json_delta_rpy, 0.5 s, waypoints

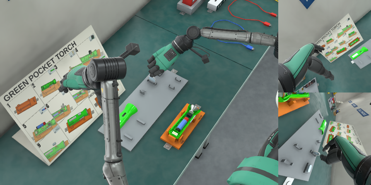R 634 -136 69, 49 14 -86, -10 99 11, 5, tips 15 33 124, 16 61 126, 7 43 75, -10 40 66, -21 39 60. L 548 258 374, 0 0 -100, -100 0 0, 96, tips 15 12 123, 21 -106 124, 4 -106 125, -12 -107 122, -28 -104 102. Camera 47 624 1157, 41 -47 -79, -75 -66 1

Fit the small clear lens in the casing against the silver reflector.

{"right": {"position": {"x": -3.5, "y": 2.6, "z": -24.1}, "rotation": {"roll": 0.0, "pitch": -0.1, "yaw": 0.3}, "grip": 0.00, "thumb": {"thumb_x": 0.1, "thumb_y": 7.6, "thumb_z": 0.0}, "index": {"index_x": 0.8, "index_y": -9.5, "index_z": 0.2}, "middle": {"middle_x": 0.0, "middle_y": 0.4, "middle_z": -0.2}, "ring": {"ring_x": 0.4, "ring_y": 0.1, "ring_z": 0.1}, "little": {"little_x": 0.6, "little_y": -0.7, "little_z": 0.0}}, "left": {"position": {"x": -0.1, "y": 0.0, "z": 0.0}}}
